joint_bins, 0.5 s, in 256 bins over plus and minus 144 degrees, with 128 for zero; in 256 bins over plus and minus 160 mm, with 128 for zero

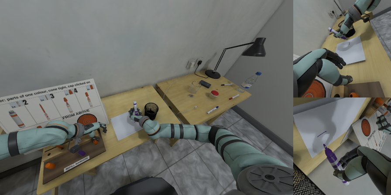R joints 41 44 -61 109 -19 -51 8, 559 -111 84, 95 -25 -21, 22 96 -16, 14, tips 13 26 104, 17 53 105, 4 53 105. L joints 75 65 -88 114 70 -27 37, 455 103 78, -14 -18 -97, -64 77 -5, 30, tips 13 -18 105, 18 -60 105, 4 -61 106. Torso joints 163. Base. Camera 198 -28 614, 62 -26 -74, -31 -95 7

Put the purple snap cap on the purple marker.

128 128 128 128 128 128 128 0 128 128 128 128 128 128 128 128 128 132 141 118 136 134 133 103 95 128 128 128 128 128 128 128 128 128 128 128 128 128
